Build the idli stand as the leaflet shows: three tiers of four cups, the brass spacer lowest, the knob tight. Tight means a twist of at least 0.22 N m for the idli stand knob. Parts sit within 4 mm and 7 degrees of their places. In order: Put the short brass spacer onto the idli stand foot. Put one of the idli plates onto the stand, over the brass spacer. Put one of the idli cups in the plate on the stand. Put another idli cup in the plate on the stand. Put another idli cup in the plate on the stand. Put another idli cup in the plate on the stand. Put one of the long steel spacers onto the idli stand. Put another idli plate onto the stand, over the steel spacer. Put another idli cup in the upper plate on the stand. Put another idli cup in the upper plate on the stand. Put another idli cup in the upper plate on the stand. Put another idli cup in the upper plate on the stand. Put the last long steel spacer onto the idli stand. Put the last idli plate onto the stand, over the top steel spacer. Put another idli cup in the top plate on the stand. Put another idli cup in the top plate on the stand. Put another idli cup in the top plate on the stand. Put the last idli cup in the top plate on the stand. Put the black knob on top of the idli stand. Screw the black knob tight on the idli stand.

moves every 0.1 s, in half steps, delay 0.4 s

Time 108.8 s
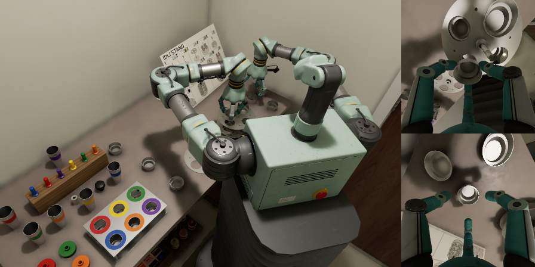C546 R581723543500600500455500411073t500455647i539523647m462522647e630655491 L547708480500600500592500540047t500531646i528484646m472484646e481654456

R501496496 L499516498
hold
L501502497
hold
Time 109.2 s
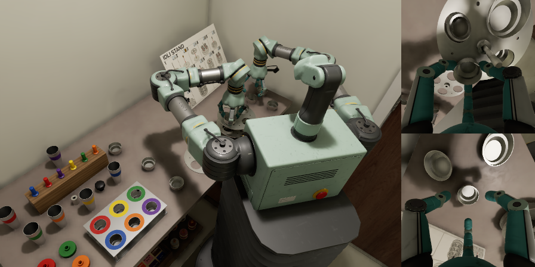C546 R581723543500600500455500410073t500455647i539523647m462522647e630655491 L547715480500600500592500540047t500531646i528484646m472484646e481658456

hold
hold
R501534496t500505500i496497500m504497500 Lt500496499i494502499m505502499
R501566496 L501500497t500499500i499500500m501500500
R501576496499500498500t500505500i496497500m504497500 Lt500502500i501499500m499499500
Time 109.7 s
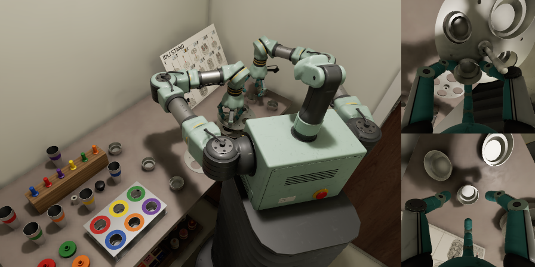C546 R581723543500600500455500411073t500455647i539523647m462522647e630655491 L547716480500600500592500540047t500531646i528484646m472484646e481659456

R501558497t500505500i495497500m505498500 Lt500503500i502499500m498499500
R501532497t500505500i495498500m505498500 L499496498t500504500i503499500m497498500
Rt500505500i495498500m505498500 L499490498t500506500i505498500m495497500
Rt500505500i495497500m504497500 L499478496i504498500m496498500
Rt500505500i496497500m504497500 L499464496
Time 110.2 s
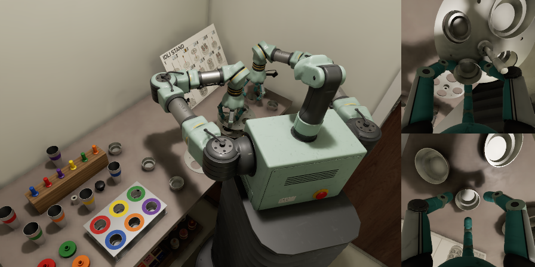C546 R581732543500600499455500411064t500460647i535520647m465520647e628661491 L547717480500600500592500540051t500532647i529483647m471483647e481659456

Rt500505500i496497500m504497500 L496454495
Rt500501500i499499500m501500500 L487446494
Rt500503499i495497498m505497498 L462448490
R501496496t500507498i490495497m509495497 L436452487
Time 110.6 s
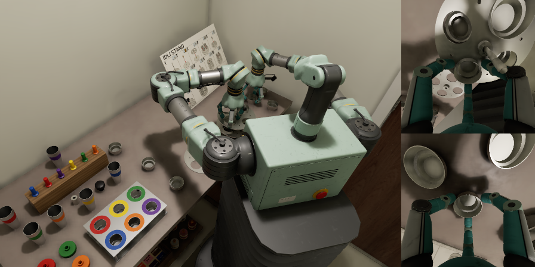C546 R581735543501600500455500411052t500466647i529517647m470517647e628662491 L547715480500600500592500540061t500538647i534481647m467481647e481658456

R501484496t500508497i489494496m511494496 L405460489
R499468496 L383462495
R491446493 L372466504e417478430
R480432486500502500500 L367468514e426480431
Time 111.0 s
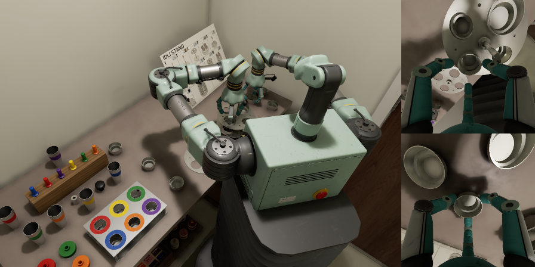C546 R581735543501600500455500411049t500467647i528516647m472516647e628662491 L543707479500600500592500540062t500539647i534481647m466481647e477652453

R461418474 L366470525e436480434
R443410459500504500500 L367470531e447482440
R425410446500504500500 L369470532e454480444
R415416435500504500500 L368468530
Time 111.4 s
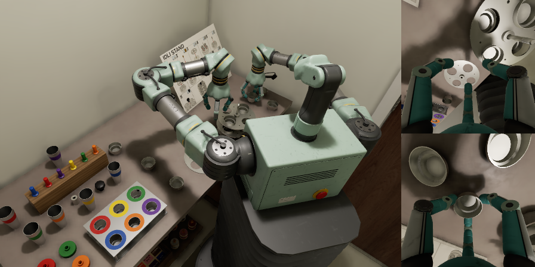C546 R580729542501600500455500411048t500468646i528516646m472516646e628659491 L523701479501600500592499540062t500539647i534481647m466481647e463648442

R410428426500504500500 L368466530
R405440419500504500500 L370464529501500502500
R407452412500504500500 L378466527
R408466403500504500500 L389466523
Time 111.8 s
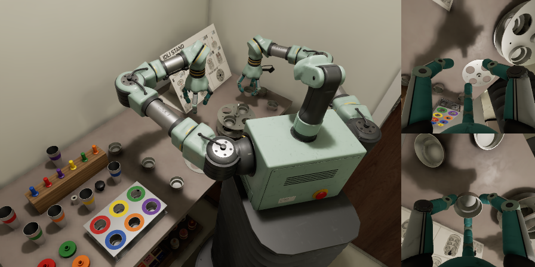C546 R571717537501600500454500411047t500468646i528516646m472516646e624650490 L504698484501600500592499540062t500539647i534480647m466481647e455645432

R412478398500504500500e447496489 L409470518
R421488392500504500500e454508491 L430476512
R443494393498504501500e468510494 L458484507
R468500399498504501500
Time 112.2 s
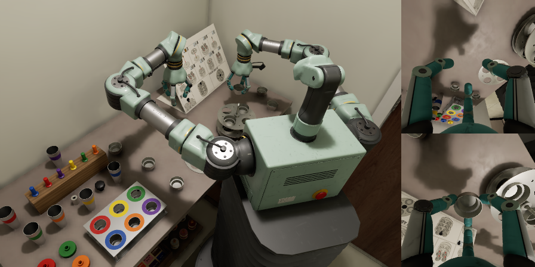C546 R556708524501600500452501412047t500468646i528516646m472516646e616644489 L483693489501600500592499540062t500539647i534480647m466481647e451641426

R493508422499506503500
R508514444
R511512471
R508506487500502500500 L504496499
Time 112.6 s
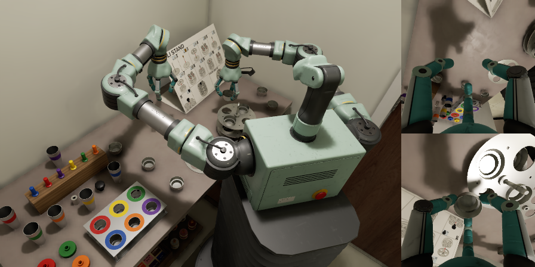C546 R544706507501600500450501414047t500468646i528516646m472516646e611645488 L472689491501600500592499540062t500539647i534480647m466481647e450639424

hold
hold
R503498497
hold
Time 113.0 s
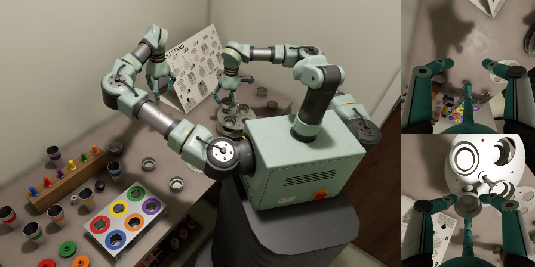C546 R544708499500600500448500415047t500468646i528516646m472516646e614647489 L472689491500600500592500540062t500539647i534480647m466481647e450639424

hold
hold
R506498498 L506496498
hold
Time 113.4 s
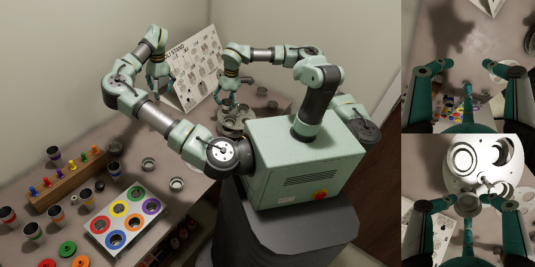C546 R544708499501600500447500415047t500468646i528516646m472516646e614647489 L471689491500600500592500540062t500539647i534480647m466481647e450639424

L506496498
R504498499
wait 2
R504516499
R504532499
R504540499500498500500
R504534499
R504524499
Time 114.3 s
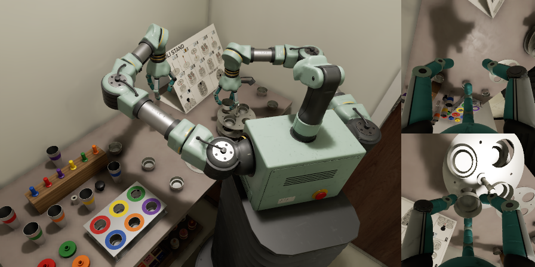C546 R544708499501600500447500415047t500468646i528516646m472516646e614647489 L472689491500600500592500540062t500539647i534480647m466481647e450639424

R504514499501500502500
R504506499
hold
hold
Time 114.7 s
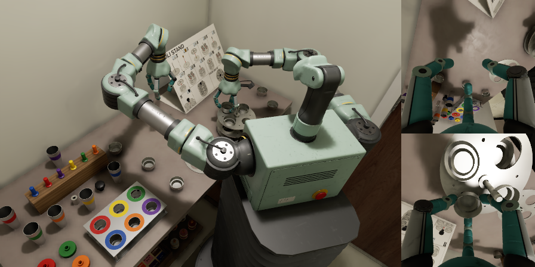C546 R544715499501600500448500415047t500468646i528516646m472516646e614651489 L472689491500600500592500540062t500539647i534480647m466481647e450639424

hold
R501500497t500505499i492496498m508497498
Rt500502499i497499499m503499499
Rt500499500i501500500m499500500
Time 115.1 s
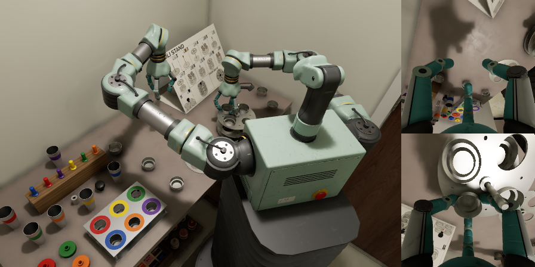C546 R545716499500600500448500415047t500468646i528516646m472516646e615652489 L472689491500600500592500540062t500539647i534480647m466481647e450639424

Rt500498500i502501500m498501500
R504496499t500497500i503502500m497501500
R504490499t500496500i503502500m496502500
R504478499t500495500i504502500
R503466497
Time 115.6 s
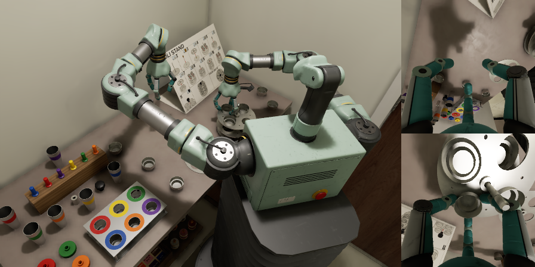C546 R544716499500600500448500415051t500467646i529517647m471517646e614652489 L472689491500600500592500540062t500539647i534480647m466481647e450639424

R500458494500494500500i502501500m499501500
R498454488500488500500m499501500
R489458470500478500500
R479466448500470500500
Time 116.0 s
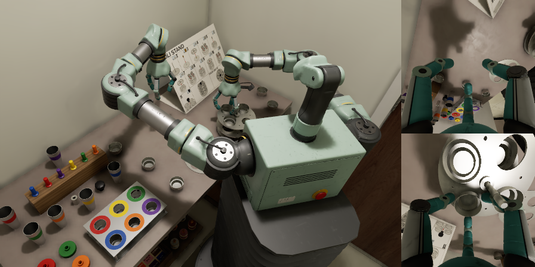C546 R545714499500600500448500415060t500462646i533519647m467519646e615651489 L472689491500600500592500540062t500539647i534480647m466481647e450639424

R469474420500466500500
R464482398500462500500
R466484382500462500500
R476488373500460500500
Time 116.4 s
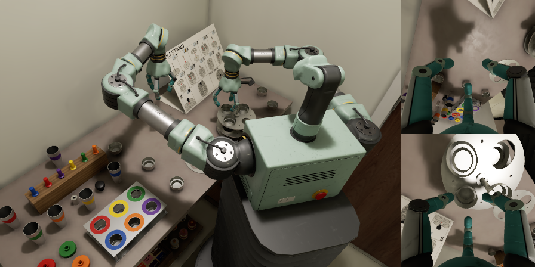C546 R543708496500600500456500410061t500461646i534519647m466519646e613646488 L472689491500600500592500540062t500539647i534480647m466481647e450639424

R489492368500460500500
R499498367500460500500
R500506377498462501500
R492512390498462501500
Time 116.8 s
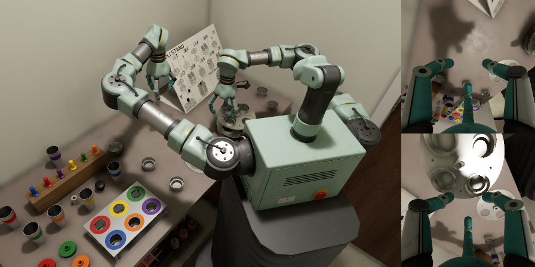C546 R537705479500600500476500403061t500461646i534519647m466519646e607644487 L472689491500600500592500540062t500539647i534480647m466481647e450639424

R488514413498462501500
R485512435500462500500
R490506461500472500500
hold
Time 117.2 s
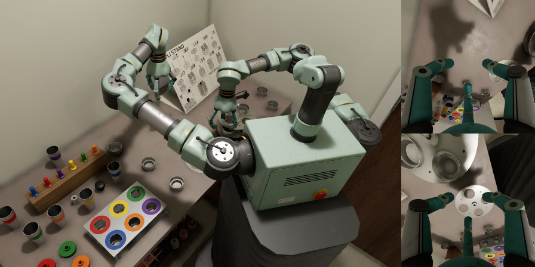C546 R536706459500600500498500400061t500461646i534519647m466519646e601644485 L472689491500600500592500540062t500539647i534480647m466481647e450638424

hold
hold
hold
hold
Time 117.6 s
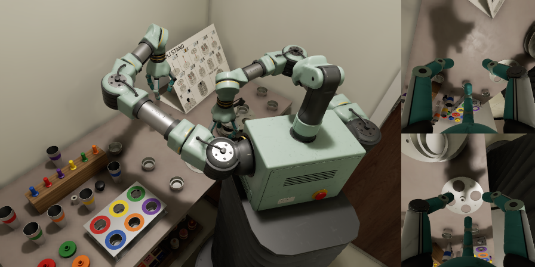C546 R534708451500600500514500401061t500461646i534519647m466519646e596644483 L472689491500600500592500540062t500539647i534480647m466481647e451639424

hold
hold
R501498497
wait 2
R502498499 B499501505
B496505520
B492509537
B490512549
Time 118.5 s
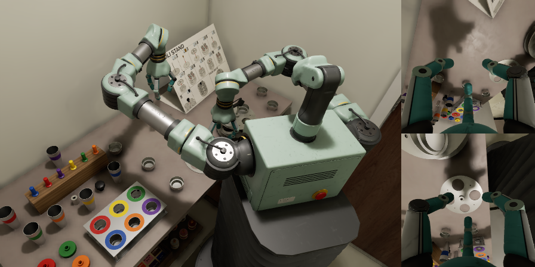C546 R534708450500600500515500401061t500461646i534519647m466519646e596644483 L472689491500600500592500540062t500539647i534480647m466481647e451639424

B490513550
B492511541
B495506523
B499504513
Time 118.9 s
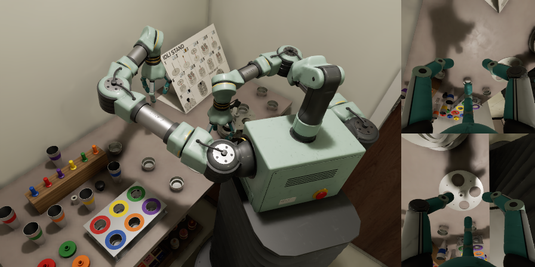C546 R527708445500600500522500403061t500461646i534519647m466519646e583644480 L463689481500600500589500546062t500539647i534480647m466481647e444638408

B501507522
B501513539
B501518550
B501519550
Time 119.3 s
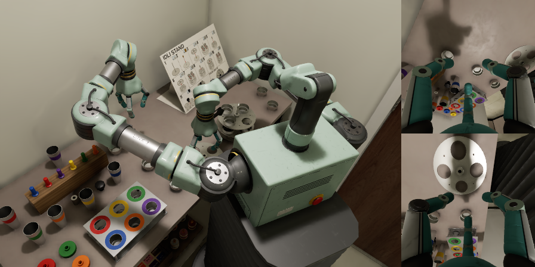C546 R516708433500600501532501405061t500461646i534519647m466519646e573644477 L448689462501600501583499555062t500539647i534480647m466481647e440638394

B501515539
B500508520
hold
hold
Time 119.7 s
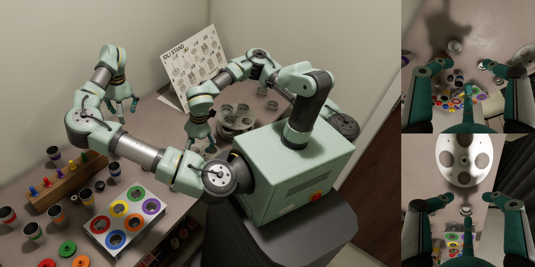C546 R505708426500600500543500410061t500461646i534519647m466519646e552644473 L434689447500600500576500565062t500539647i534480647m466481647e431639373

hold
hold
hold
hold
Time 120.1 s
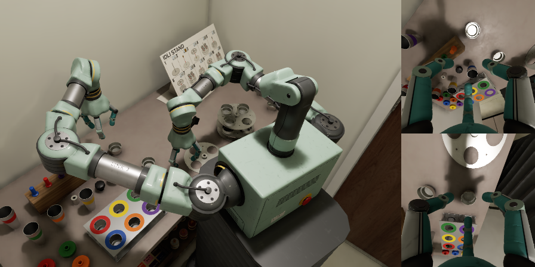C546 R499708420500600500548500412061t500461646i534519647m466519646e548644472 L427689437500600500573500568062t500539647i534480647m466481647e430638368

hold
hold
hold
hold
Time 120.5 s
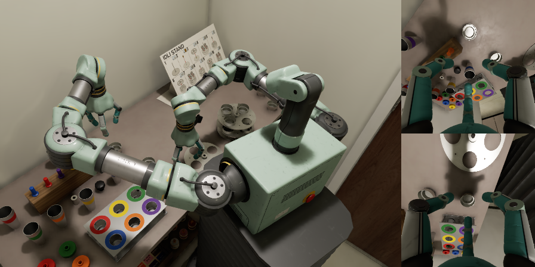C546 R499708420500600500548500412061t500461646i534519647m466519646e547644471 L427689437500600500573500569062t500539647i534480647m466481647e430639367

hold
hold
R497506492t500494500i505503500m495503500 L495502485502494499500t500495500i495503500m505502500
R493516486 L486508473502488499500
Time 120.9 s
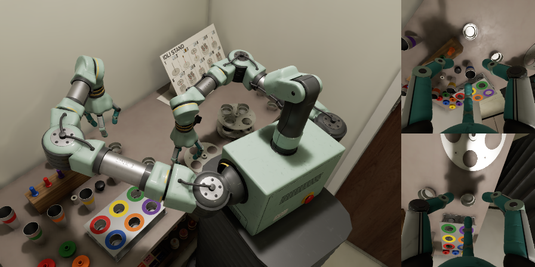C546 R499708421500600500548500412061t500461646i534519647m466519646e547644472 L428689438500600500573500568062t500539647i534480647m466481647e430638368

R486534473 L471518449504482499500t500495500m505503500
R480548462 L457526426504480499500t500495500i495503500m505503500
R475556454 L442534404506480498500t500498499i497502499m503502499
R472558453 L436540391504480501500t500495499i493504498m507504498
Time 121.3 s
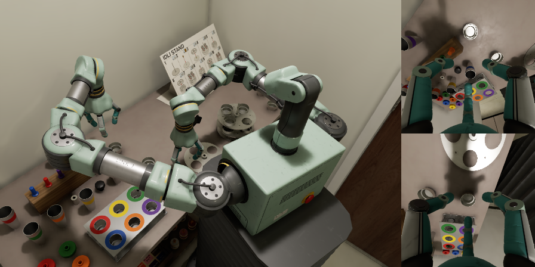C546 R499709420500600500548500412066t500459646i535520647m464520647e546645471 L427689437500600500572499569058t500537647i532481647m468482647e429639366

R477550459 L431544385504480501500t500499499i498501499m502501499
R484540472 L433546384504482501500t500496500i495503499m505503499
R493524486 L433550384504482499500t500501501i500500501m500500501
L438556386504482499500t500497499i496502499m504502499
